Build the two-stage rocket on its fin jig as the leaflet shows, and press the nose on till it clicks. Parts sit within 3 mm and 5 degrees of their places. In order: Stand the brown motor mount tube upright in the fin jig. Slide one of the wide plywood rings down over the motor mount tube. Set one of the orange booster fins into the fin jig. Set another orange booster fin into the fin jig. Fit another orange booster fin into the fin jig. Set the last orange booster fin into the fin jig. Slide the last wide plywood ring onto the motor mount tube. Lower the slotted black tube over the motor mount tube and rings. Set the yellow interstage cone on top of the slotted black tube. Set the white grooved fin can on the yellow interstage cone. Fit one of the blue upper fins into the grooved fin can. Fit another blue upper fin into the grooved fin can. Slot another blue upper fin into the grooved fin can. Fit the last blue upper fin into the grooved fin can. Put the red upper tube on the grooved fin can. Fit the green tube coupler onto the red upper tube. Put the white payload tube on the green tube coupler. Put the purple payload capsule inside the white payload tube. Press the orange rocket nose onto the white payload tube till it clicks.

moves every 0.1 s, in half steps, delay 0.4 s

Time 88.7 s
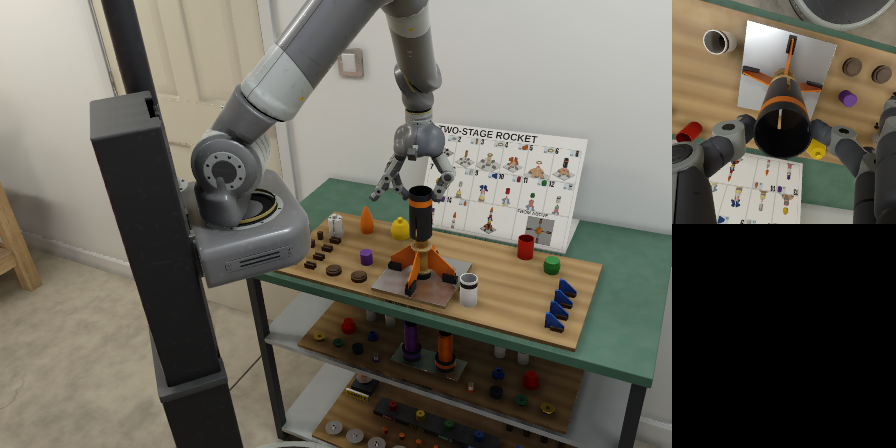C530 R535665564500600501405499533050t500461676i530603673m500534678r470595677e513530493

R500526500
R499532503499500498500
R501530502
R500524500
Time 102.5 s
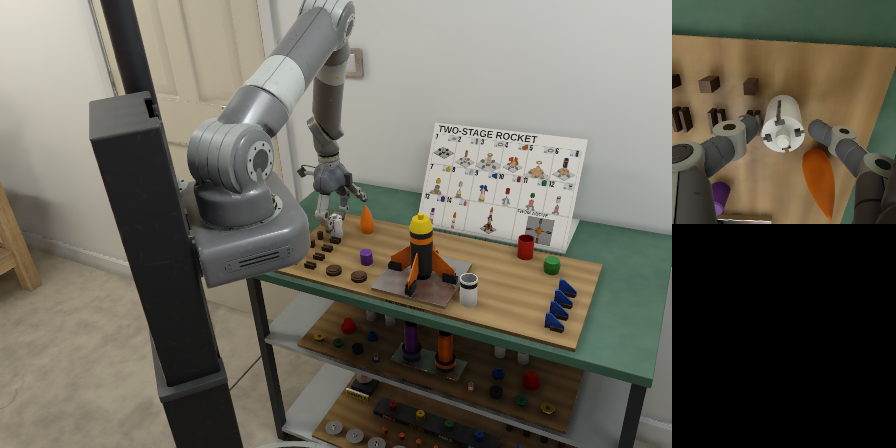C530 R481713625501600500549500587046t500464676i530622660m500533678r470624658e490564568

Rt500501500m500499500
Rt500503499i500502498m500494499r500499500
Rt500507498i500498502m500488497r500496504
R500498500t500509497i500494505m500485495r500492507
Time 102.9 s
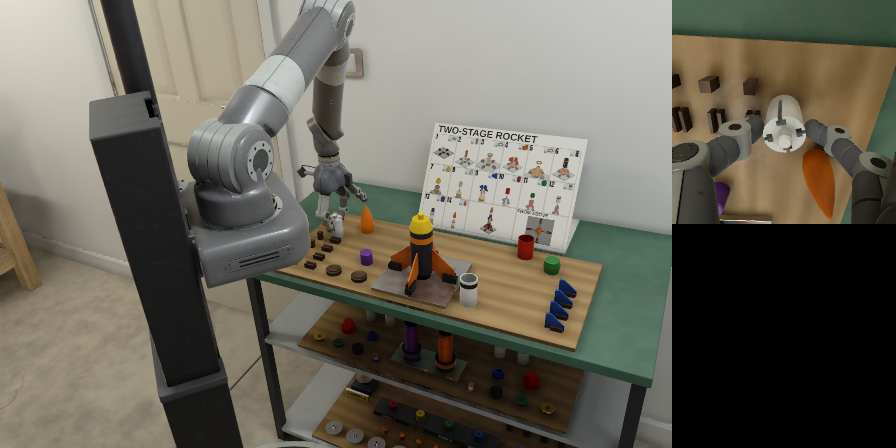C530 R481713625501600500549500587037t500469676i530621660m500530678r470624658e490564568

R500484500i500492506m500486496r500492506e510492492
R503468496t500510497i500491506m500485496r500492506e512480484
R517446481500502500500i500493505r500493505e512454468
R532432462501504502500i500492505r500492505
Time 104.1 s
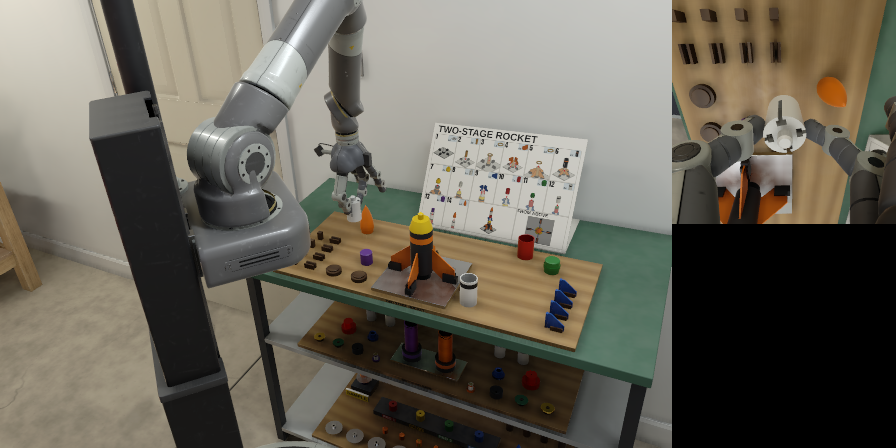C530 R499688605501600501556499583035t500470675i530602674m500528678r470603673e498540545

R567442427500510500500
R567440427498510501500
R568440424498510501500
R567444427498508501500e490470428
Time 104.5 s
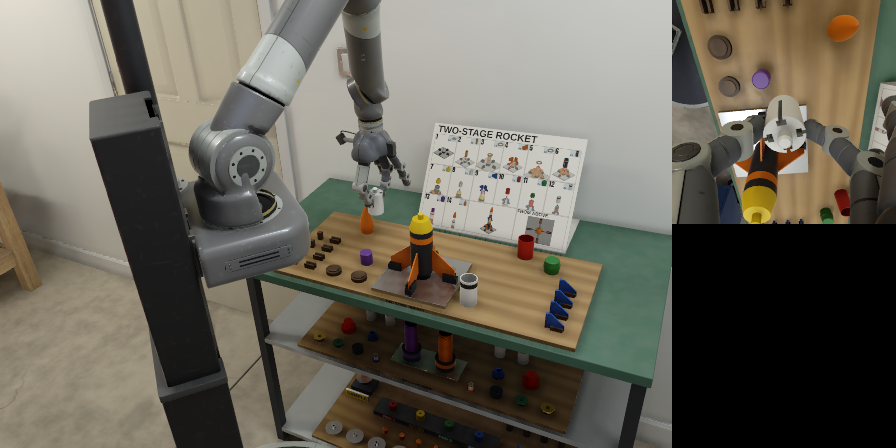C530 R513675588501600501562499578035t500470675i530601674m500528678r470602674e500529527

R563458431498508501500e495480441
R554476441500508500500e500490459
R532504467e506500483
R510522490e514510504
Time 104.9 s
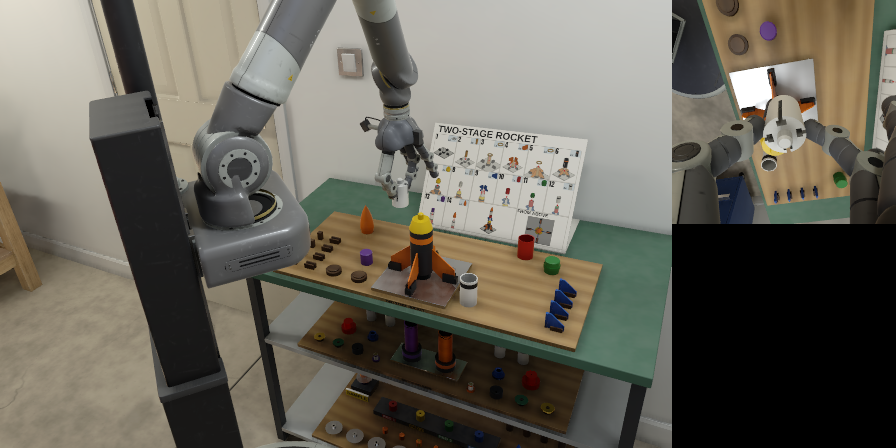C530 R528662572501600501568499574035t500470675i530601674m500528678r470602674e498521510

R500520500497500499500e512510509
hold
hold
R500500500
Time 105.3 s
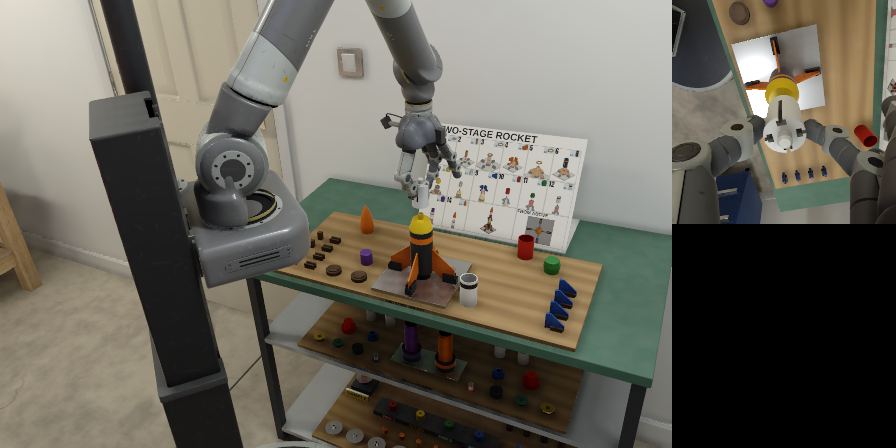C530 R535661563500600502570499571035t500470675i530601674m500528678r470602674e499521505

hold
R497510499
R495518496501502497500
R498520496
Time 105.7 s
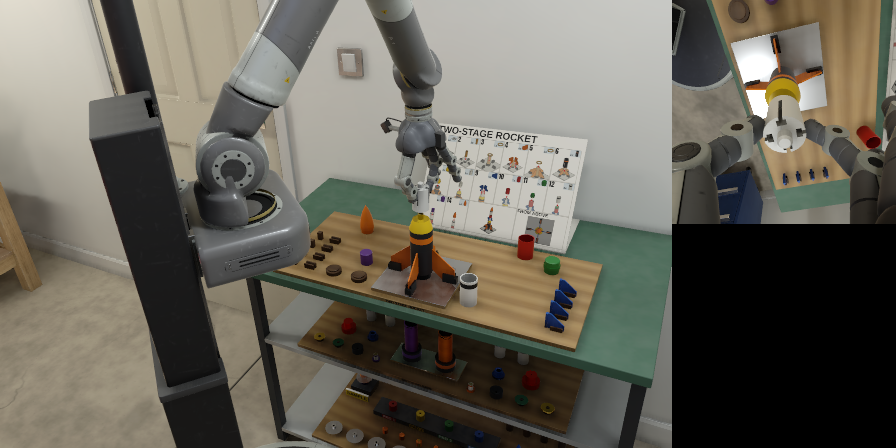C530 R535662563501600501570499571035t500470675i530601674m500528678r470602674e500521505

R500518500
R500518500
R501518502
R500512500
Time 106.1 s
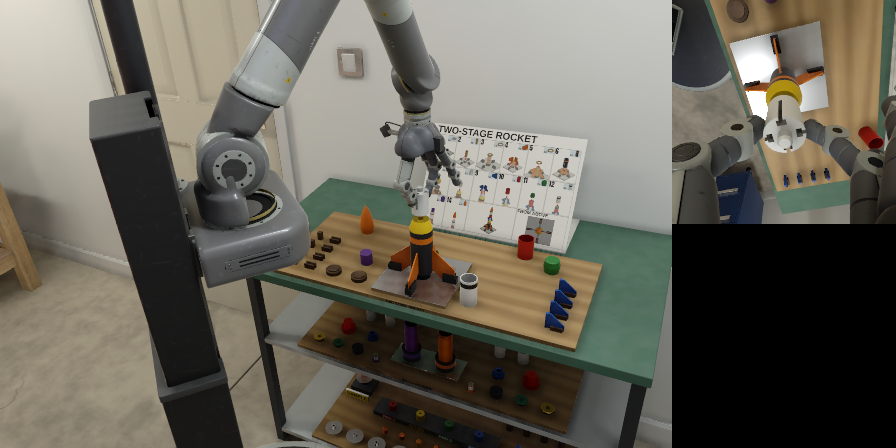C530 R535666563502600501571498571035t500470675i530601674m500528678r470602674e501522506

hold
hold
hold
Rt500507499m500489497r500499500
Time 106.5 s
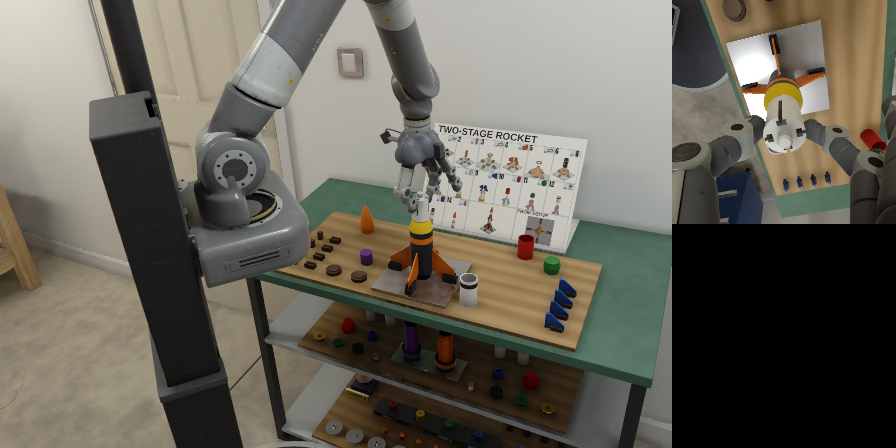C530 R535669563502600501571498571034t500470675i530601674m500528678r470602674e502524508

Rt500502499m500496499
Rt500499500m500501500r500501500
Rt500498500m500502500
Rt500497500m500503500
Rt500496500m500504500r500499500
Rt500496500
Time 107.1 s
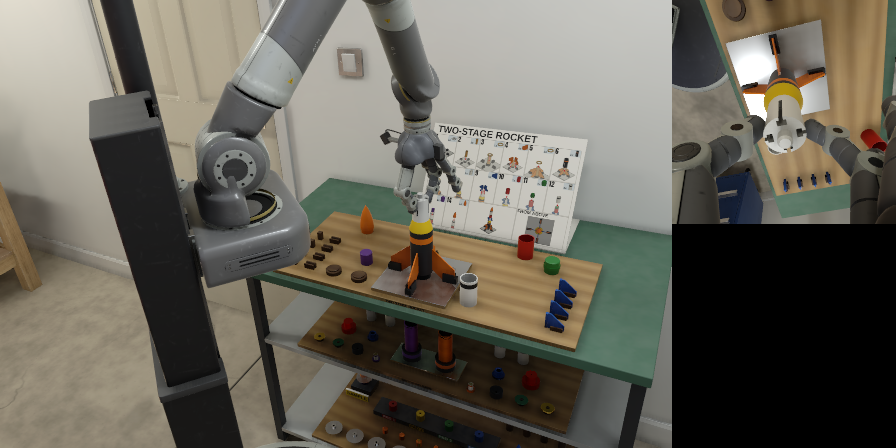C530 R535669563502600501571498571036t500470675i530601674m500529678r470601674e502524508

Rt500497500i500511493r500509494
R500496500t500498500i500517489r500517489
R500484500i500518487r500518487
R504468498500502500500t500499500
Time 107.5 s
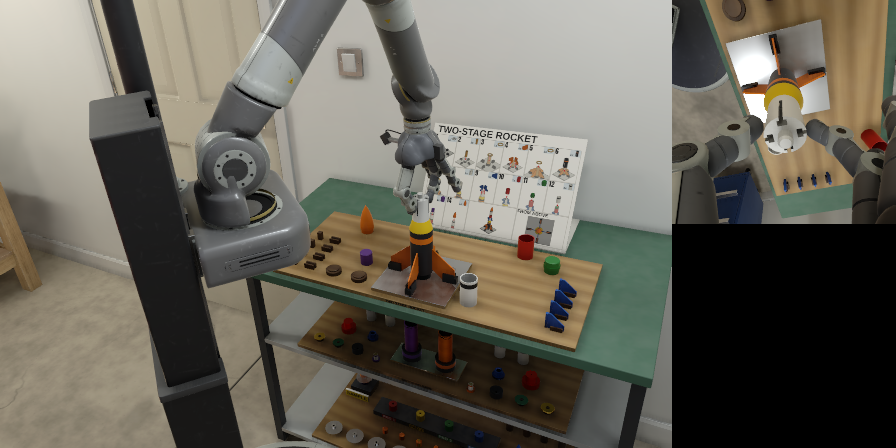C530 R535669563502600501571498571043t500467676i530601674m500533678r470601674e503524508

R514448488501516502500i500505496r500505496
R529442475501536502500t500504500i500508493m500496500r500508493
R553484455500566500500t500511500m500488500
R571536443498590501500t500511500m500488500
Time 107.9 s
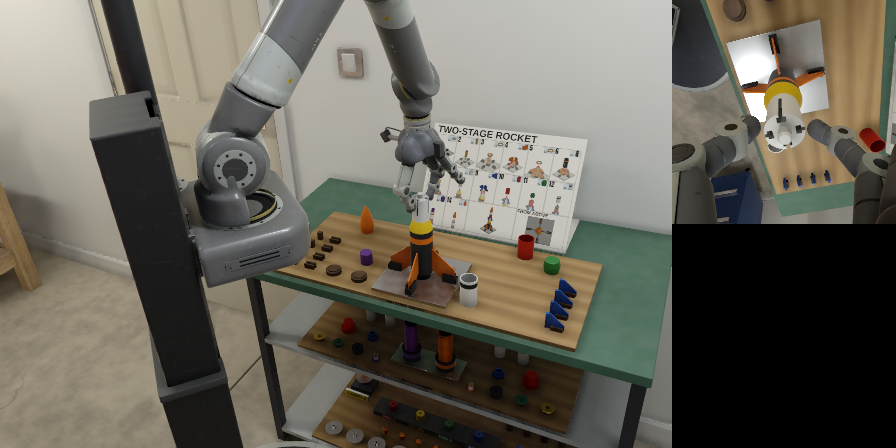C530 R535666563502600501571498570047t500464676i530617664m500534678r470617664e501522507

R580562438499598503500t500511500m500488500
R581566435501598502500t500501500m500498499
R579564432502598499500t500504499i500501499m500493498r500501499
R577564433499598498500t500504500i500503497m500496500r500502498e551546506
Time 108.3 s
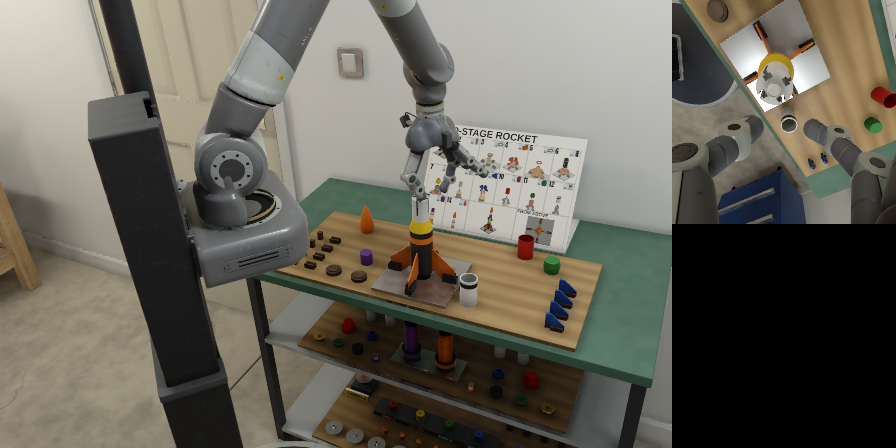C530 R546662554502600500595498530030t500472676i530622660m500525678r470622659e500521504

R579564436499598498500m500497501
R579566436500598500500m500499501r500503497
R578564434502598499500t500501500i500503497m500497499
R578564434501598497500t500505499i500501499m500491497r500501499
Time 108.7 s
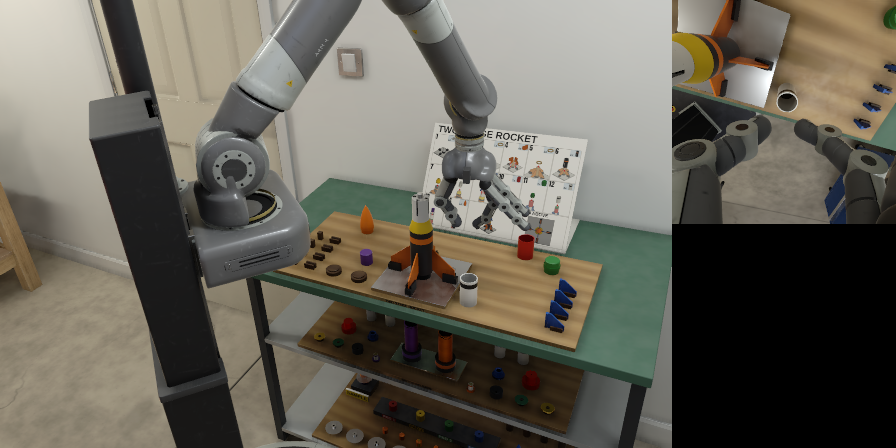C530 R563677539500600500590500456018t500477675i530621660m500518677r470622660e511530506

R578564434499598498500t500501500i500503497m500498499r500503497
R577564437499596498500t500504499i500502498m500494499r500502498
R574562439499592498500t500500501i500505496m500505502r500505496
R566554446501584497500e538568495
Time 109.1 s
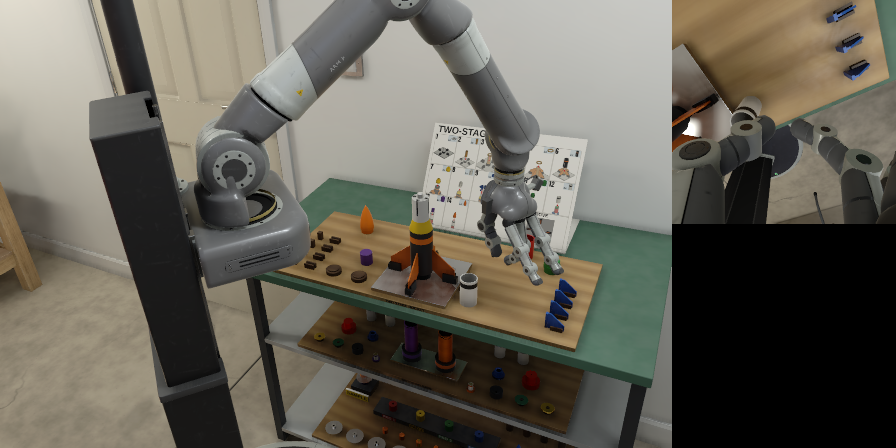C530 R580691525499600500535501406011t500480675i530621661m500514677r470621661e523544507

R549540460500562496500t500499501e527550492
R531524474499538498500i500504496e515532499
R514510488499516498500i500503497
hold
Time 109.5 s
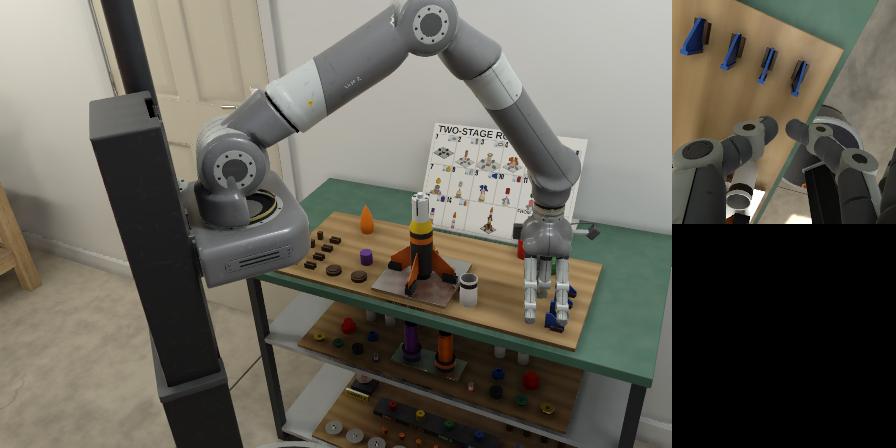C530 R596704511499600501466500406010t500481676i530622660m500515678r470623659e533560507

hold
hold
R498512501
R498524501
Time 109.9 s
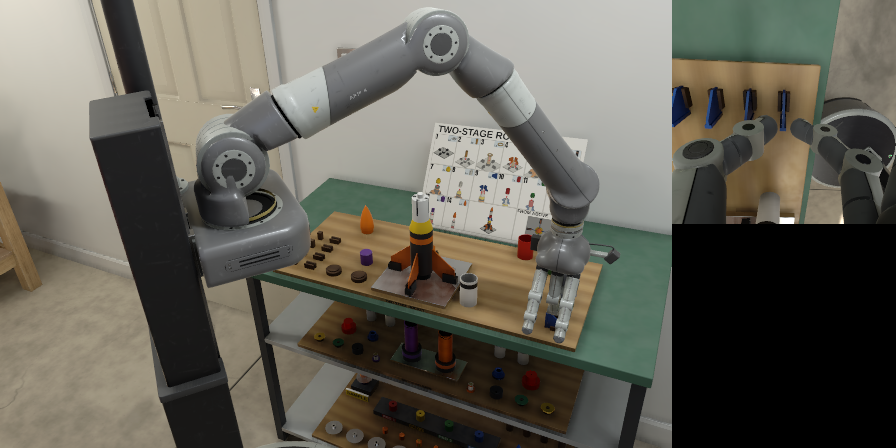C530 R600708508500600500450500413012t500481676i530622659m500517678r470625657e535564507

R498536501
R500540500
R500534500
R500522500t500505500i500502498m500496500
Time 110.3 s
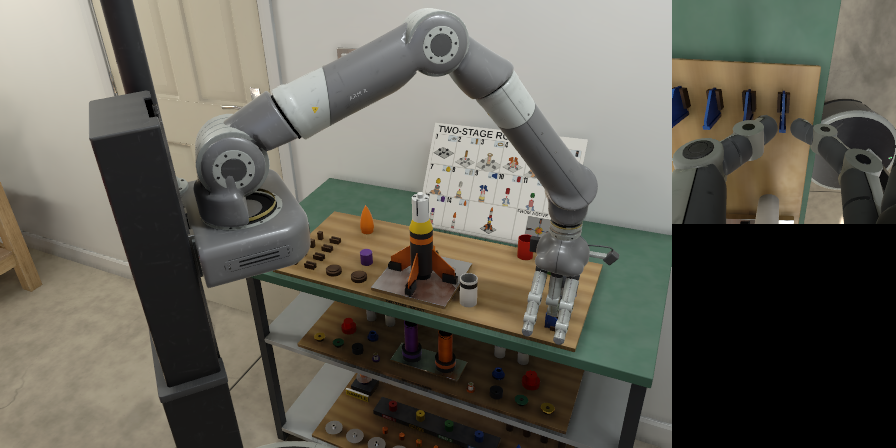C530 R600710508500600500450500413012t500481676i530622659m500517678r470625657e536566507

R498512501m500495500
Rt500505500m500495500
Rt500505500i500503497m500495500
Rt500505500m500495500
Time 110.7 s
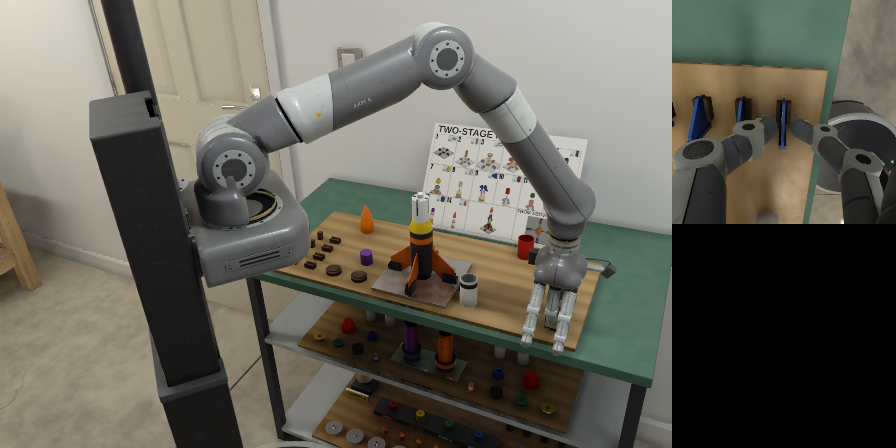C530 R600717508500600500450500413011t500482676i530622659m500516678r470625657e538572507

Rt500503500m500498500
Rt500506497i500502498m500489495r500497502
Rt500513493i500499501m500479489r500494505
R500498500t500518490i500495504m500472484r500493506
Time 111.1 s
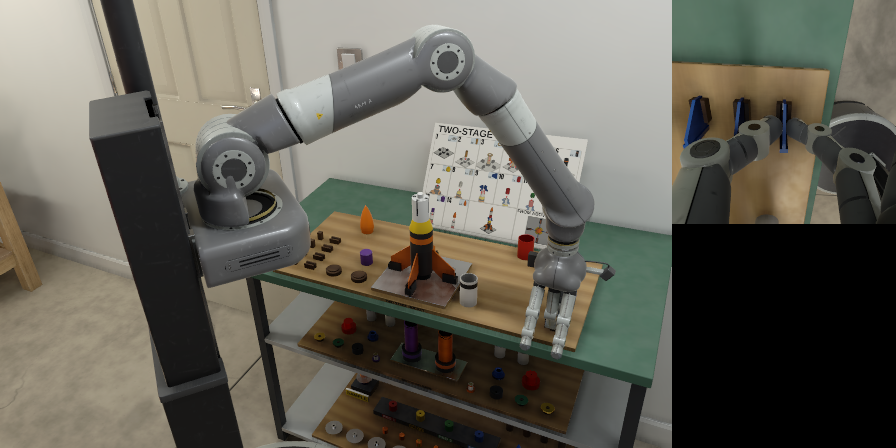C530 R600718508500600500450500413001t500487676i530621660m500511679r470625657e538572507

R496484502t500517491i500493505r500492506
R490466508t500517492i500492506m500472485r500492506
R468446529i500492505r500492506
R443434550498498501500i500492505r500492505
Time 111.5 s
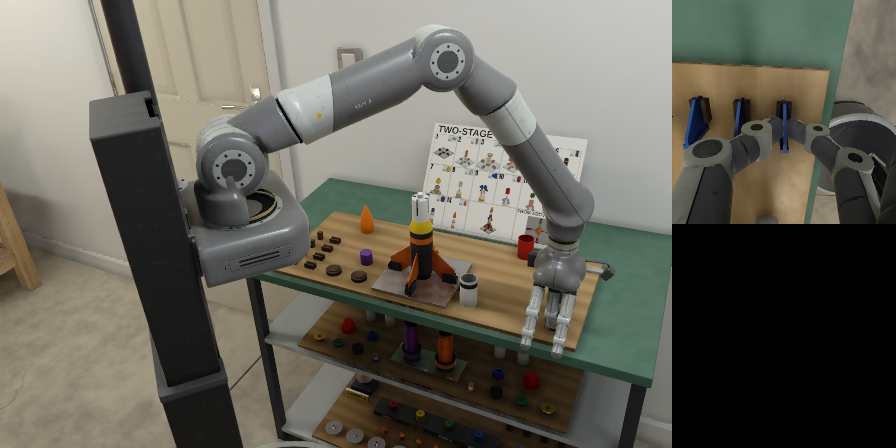C530 R600718508500600500450500413000t500489675i530618663m500509677r470620661e538572507

R427426563496498502500i500493504r500492505
R423424567495500503500i500493504r500492505
R425424566i500493504r500492505e435426543
R425424566497500504500i500494503r500492504e432430535
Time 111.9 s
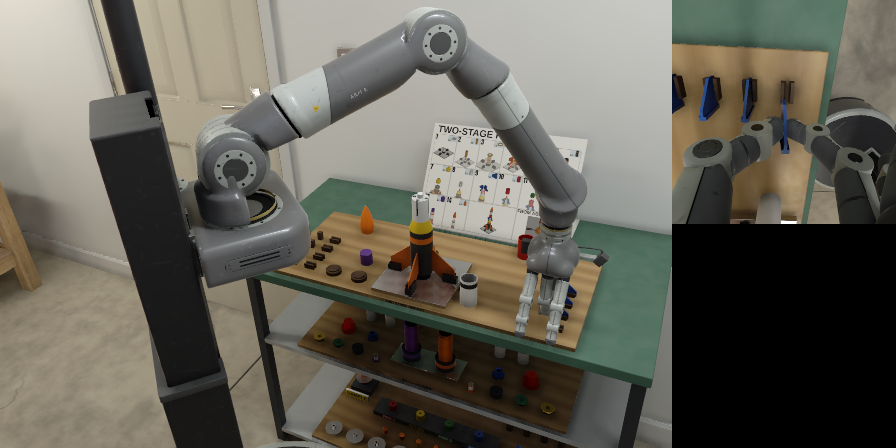C530 R593707514501600500451500413000t500490675i530608670m500509677r470610668e532560511

R425422566496500505500e428434535
R423422567i500497501r500496502
R423424567497500504500i500497501r500496501
R424422565496500505500
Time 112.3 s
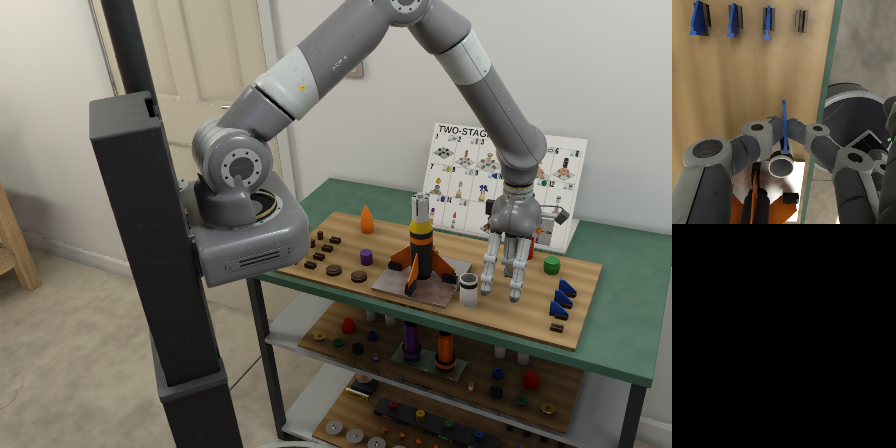C530 R577690529500600498451498413000t500490675i530600674m500509677r470600674e518543521

R425422566
R425424566497500504500
R426426565496500505500
R435436556
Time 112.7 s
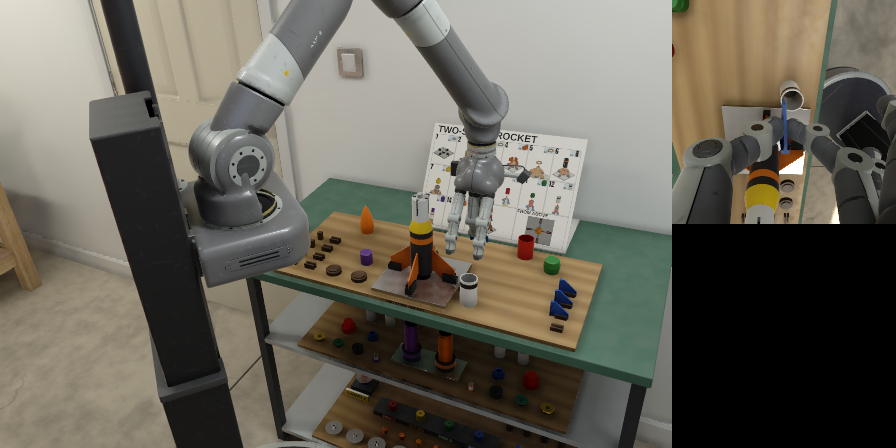C530 R560673543498600495451495413000t500490675i530596676m500509677r470594676e500529527

R458472539i500499501
R479506520
R495514507
hold
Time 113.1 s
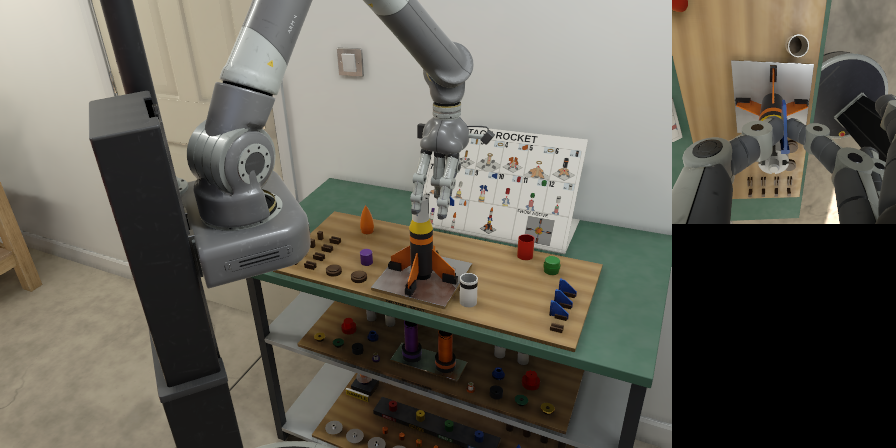C530 R544657557497600493451492413000t500490675i530596676m500509677r470594676e484520528

hold
hold
R500502500498502501500
R499506503
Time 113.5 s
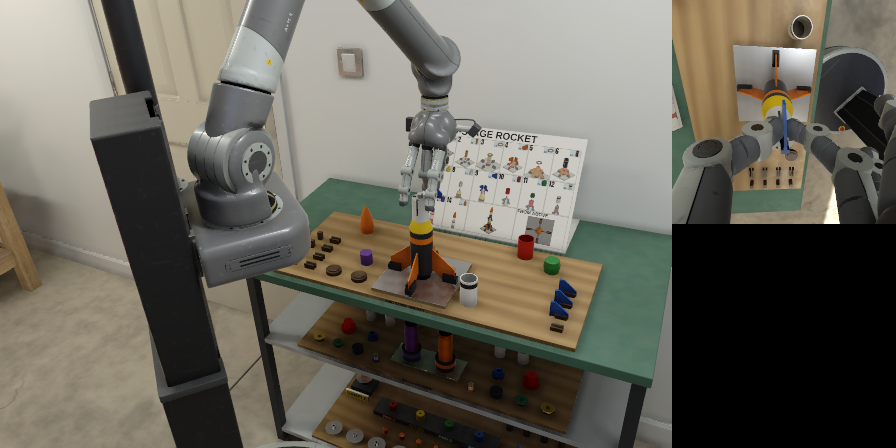C530 R542658560496600493451492413000t500490675i530595677m500509677r470594676e483520529

R499506503
R498506501
R500506500
R500506500
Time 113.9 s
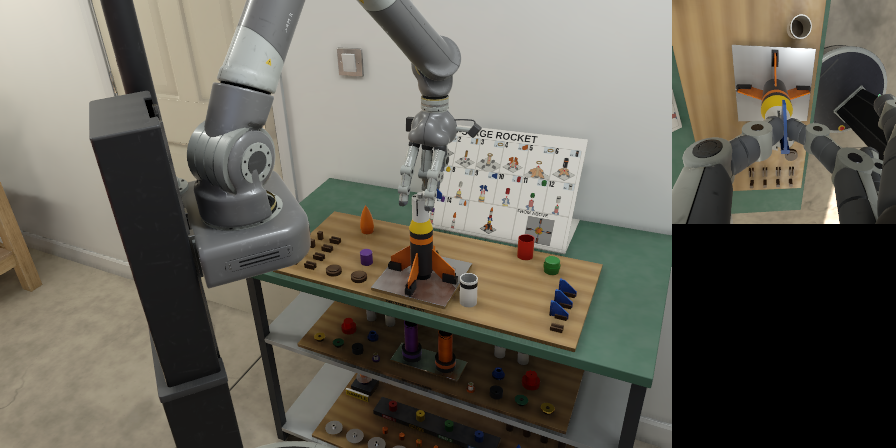C530 R542659560496600492450491414000t500490675i530595677m500509677r470594676e483521530

R500506500
hold
R500502500
hold
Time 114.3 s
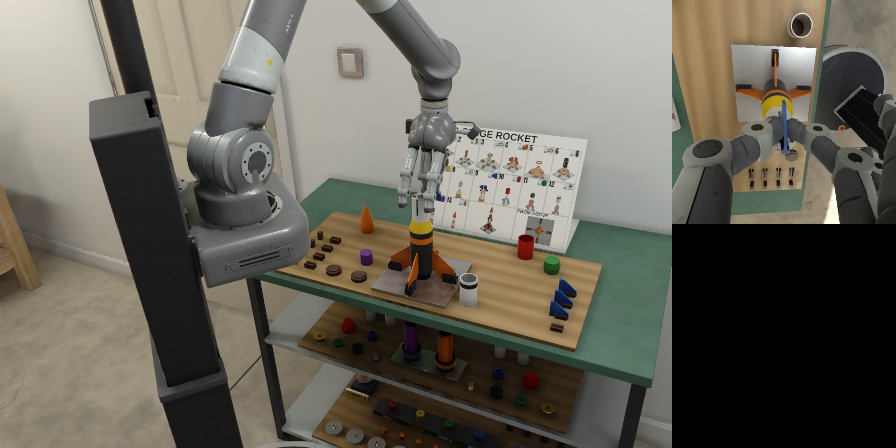C530 R542660560496600492450491414000t500490675i530595677m500509677r470594676e484522531

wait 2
R502508499501500502500
R502516499
R503530501
R503538501
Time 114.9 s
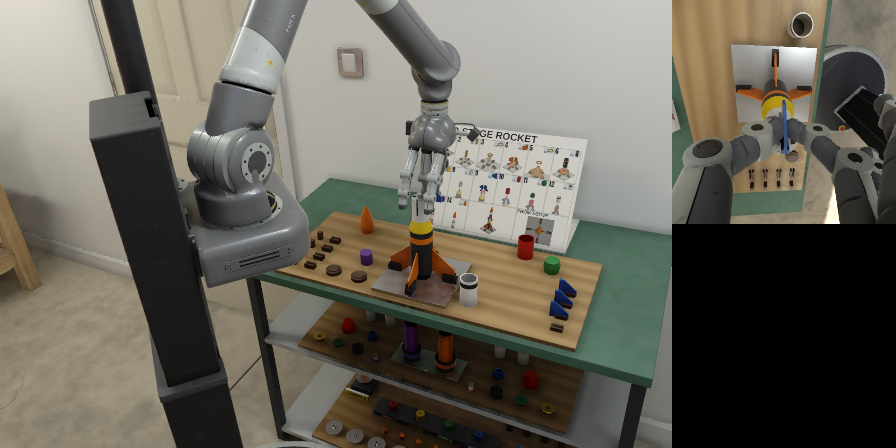C530 R542661560496600492450491414000t500490675i530595677m500509677r470594676e484522531

R500534500
R500522500
R501512497
hold
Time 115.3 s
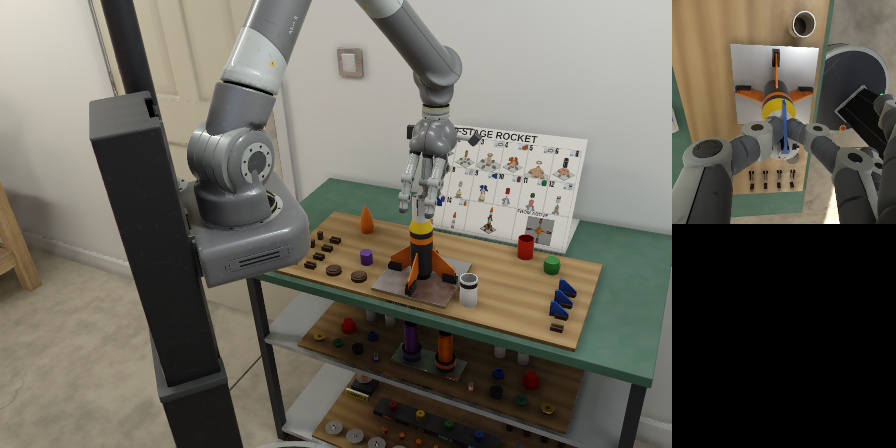C530 R542666560495600492450491414000t500490675i530595677m500509677r470594676e488525533

hold
hold
Rt500508496m500485493
Rt500501500m500499500
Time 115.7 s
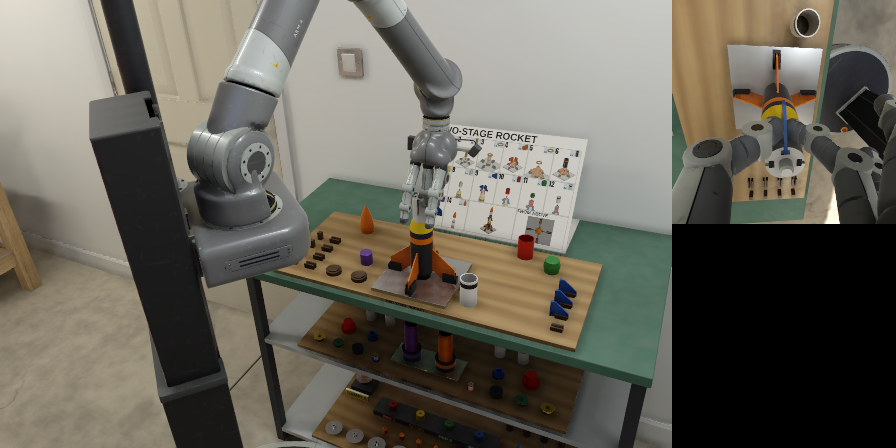C530 R542670560495600492450491414000t500490675i530595677m500509677r470594676e489526535

Rt500498500m500501500
Rt500497500m500502500
Rt500496499m500503499
Rt500495500i500509496m500505500r500509496
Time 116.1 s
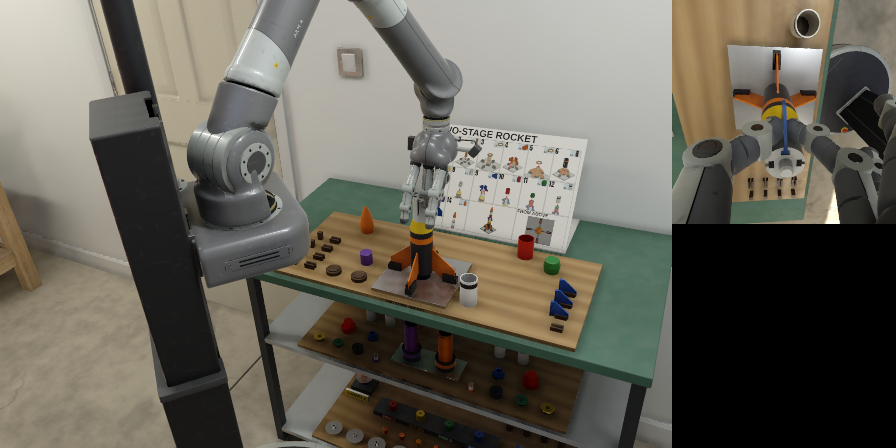C530 R542670560495600492450491414000t500489675i530595677m500510678r470594676e489526535

Rt500495500i500517491r500519490
Rt500496501i500517490r500518490
R500490500i500512492r500516490
R500474500i500508494m500501500r500512491
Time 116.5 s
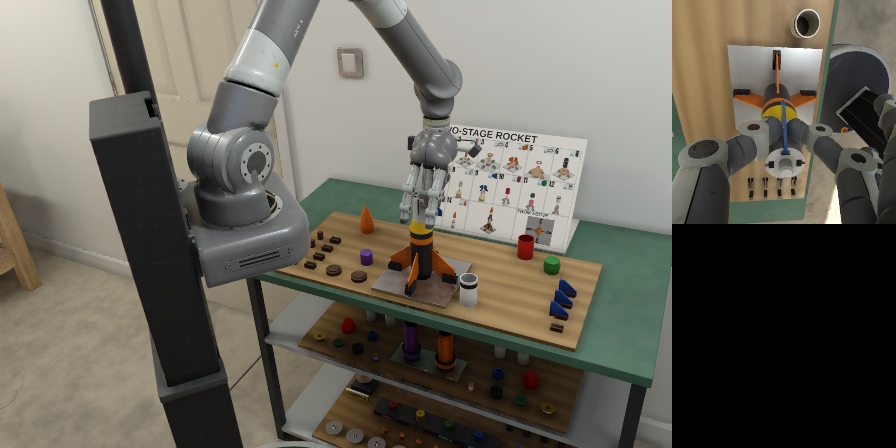C530 R542670560495600492450491414005t500485675i530597676m500514677r470596675e489526535

R510456492i500509493r500511492
R528444480i500509493e495478466
R552468467502500499500i500507493r500504497
R574524452504500498500r500501499
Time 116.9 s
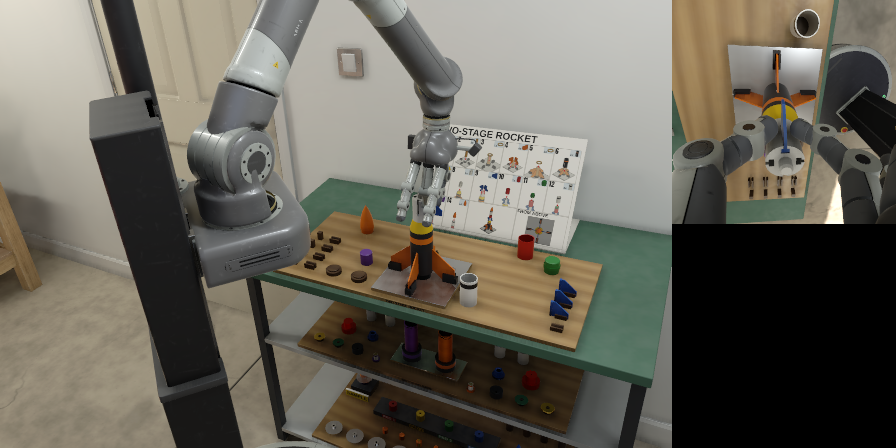C530 R542668560495600492450491414011t500482676i530613666m500516678r470615664e489526534

R584564445i500504496
R586574444504500498500i500503497
R586572444i500503497r500503498
R586572441505500497500
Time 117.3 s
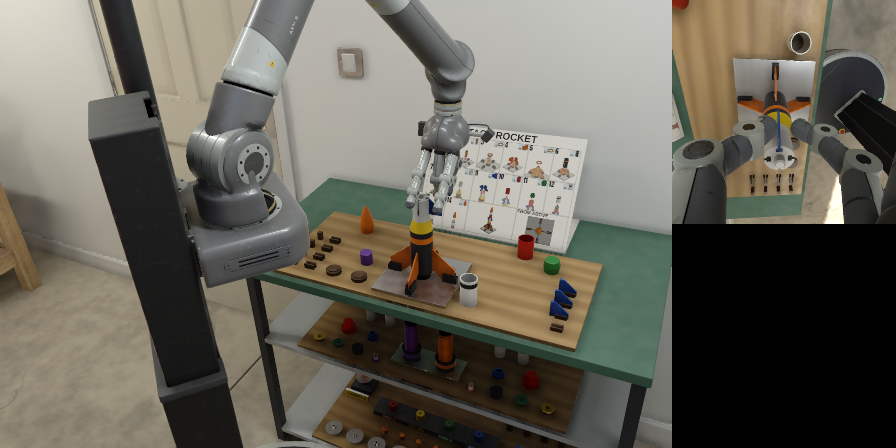C530 R550661555496600494450492414012t500481676i530621660m500517678r470625657e488523529

R587572443504500495500i500503497r500502498
R587572443i500506494
R586572444503500496500
R586572444504498495500
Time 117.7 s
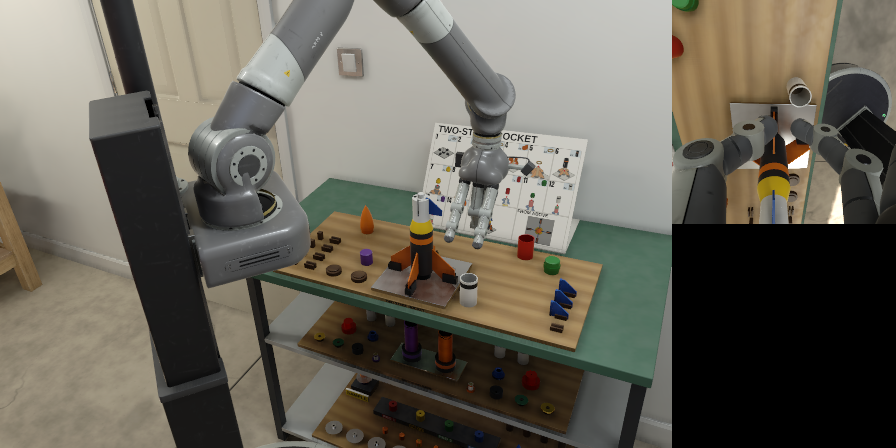C530 R571679541496600496450495413012t500481676i530618663m500517678r470624658e509537527

R584570445504498495500
R580568447504500495500e557578455
R567556456e546568459
R545538470503500496500
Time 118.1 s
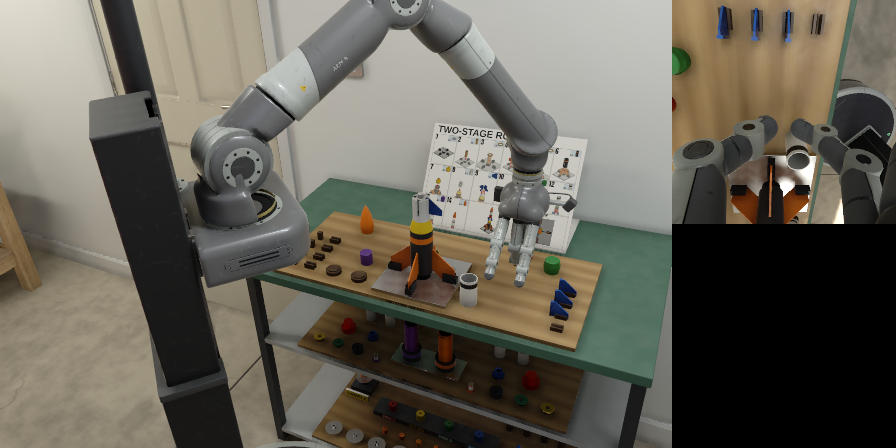C530 R590694528498600498451497413012t500481676i530619662m500517678r470625657e525553521

R524520485
R507508496
R503500501
hold
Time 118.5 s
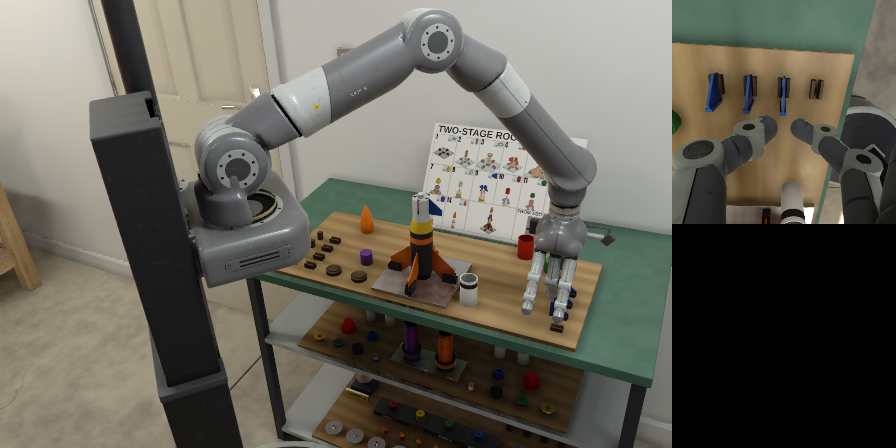C530 R605707518499600500451499413012t500481676i530619662m500517678r470625657e535568513

hold
R500510500
R500522500
R500536500
R501542502
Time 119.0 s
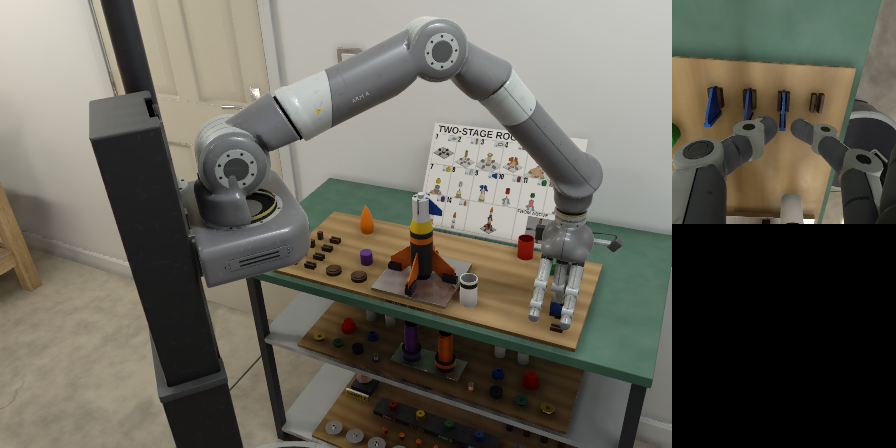C530 R606708518500600500451500413012t500481676i530619662m500517678r470625657e536569512

R501536502
R498524501t500504500m500496500
R500510500t500505500m500495500
Rt500505500
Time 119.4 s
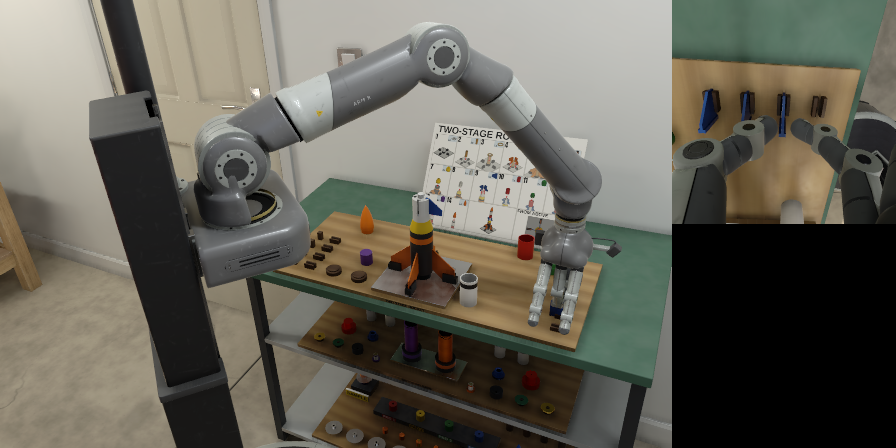C530 R606713518500600500451500413012t500481676i530619662m500517678r470625657e537574512

R500500500t500505500m500495500
Rt500505500m500495500
Rt500505500m500495500
Rt500503498m500494497r500499501
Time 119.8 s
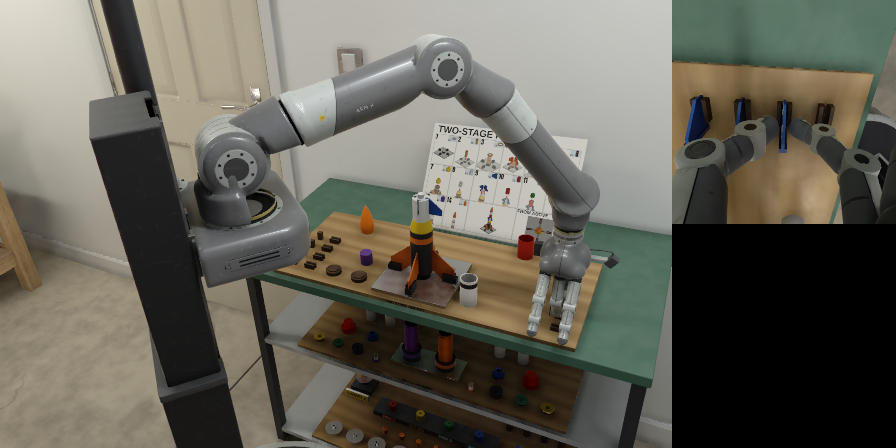C530 R606718518500600500451500413006t500485676i530619662m500514678r470625657e538577513

Rt500510495i500502498m500484492r500494505
Rt500516491i500499501m500474485r500493506
Rt500517491i500495504m500473485r500492506
R500496500t500517491i500494504m500473485r500492506
